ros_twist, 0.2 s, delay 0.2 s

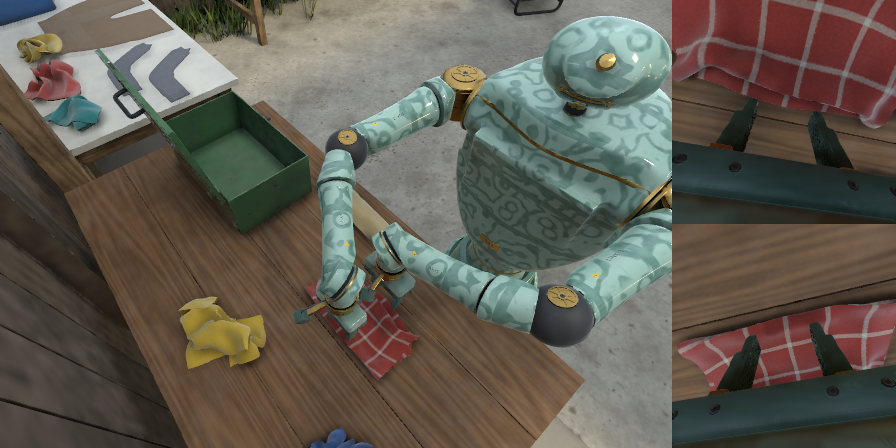R 592 -76 46, 0 0 -100, -1 -100 0, 55. L 461 -67 40, 0 1 -100, 0 -100 -1, 56. Base. Camera 789 175 863, -36 -47 -81, -78 63 -2

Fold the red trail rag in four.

right_twist: {linear: {x: 0.008, y: -0.001, z: -0.041}, angular: {x: 0.00, y: 0.00, z: 0.00}}
right_gripper: {position: 0.055}
left_twist: {linear: {x: -0.003, y: -0.002, z: -0.037}, angular: {x: 0.00, y: 0.00, z: 0.00}}
left_gripper: {position: 0.056}
cmd_vel: {linear: {x: 0.000, y: 0.000}, angular: {z: 0.00}}
